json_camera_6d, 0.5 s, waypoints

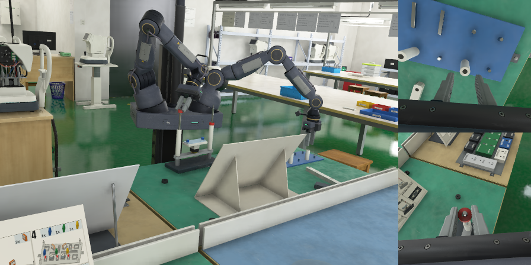R -82 -107 1693, -38 82 -43, -89 -19 42, 23. L 583 55 2001, -7 96 26, 71 -13 69, 37. Base. Camera 1389, 7 -96 -26
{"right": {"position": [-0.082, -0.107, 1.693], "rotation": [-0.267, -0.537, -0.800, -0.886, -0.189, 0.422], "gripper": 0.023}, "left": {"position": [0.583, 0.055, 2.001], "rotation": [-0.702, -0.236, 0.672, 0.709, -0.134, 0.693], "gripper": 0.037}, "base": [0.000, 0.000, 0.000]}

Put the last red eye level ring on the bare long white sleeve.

{"right": {"position": [-0.085, -0.066, 1.704], "rotation": [-0.267, -0.537, -0.800, -0.886, -0.189, 0.423], "gripper": 0.000}, "left": {"position": [0.580, 0.088, 2.011], "rotation": [-0.703, -0.241, 0.669, 0.707, -0.138, 0.693], "gripper": 0.037}, "base": [0.000, 0.000, -0.001]}
